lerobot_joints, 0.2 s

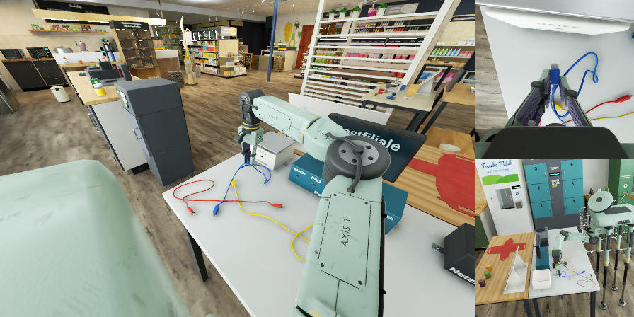R joints -10 111 -94 70 -68 94 -104, 645 436 68, 0 -1 -100, 7 -100 1, 15. Torso joints 579. Base. Camera 217 63 475, 57 59 -58, 72 -69 0
{"j1.pos": -9.6, "j2.pos": 111.5, "j3.pos": -93.7, "j4.pos": 70.4, "j5.pos": -68.5, "j6.pos": 94.3, "j7.pos": -104.1, "grip.pos": 12, "t1.pos": 579.2, "forward.pos": 0.0, "left.pos": 0.0, "turn_left.pos": 0.0}

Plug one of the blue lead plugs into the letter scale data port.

{"j1.pos": -10.8, "j2.pos": 110.4, "j3.pos": -95.0, "j4.pos": 66.0, "j5.pos": -69.3, "j6.pos": 94.1, "j7.pos": -103.4, "grip.pos": 7, "t1.pos": 579.3, "forward.pos": 0.2, "left.pos": 0.0, "turn_left.pos": 0.0}
